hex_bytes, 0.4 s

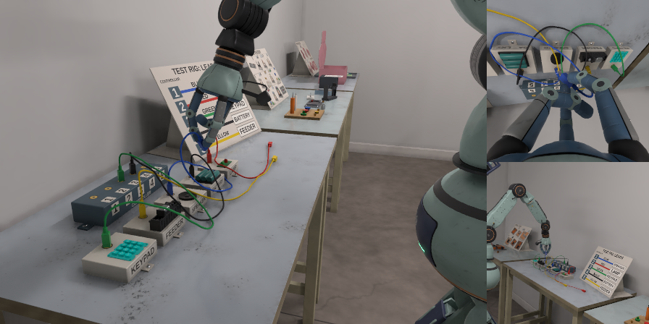R -78 215 759, -31 94 -15, -63 -32 -71, 18, tips 0 28 101, 11 1 146, -11 1 145. Base. Camera 378, 0 33 94, 100 0 0

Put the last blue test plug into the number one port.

560B8B98053F7EF96BFB1800800800800800800800800800800800800
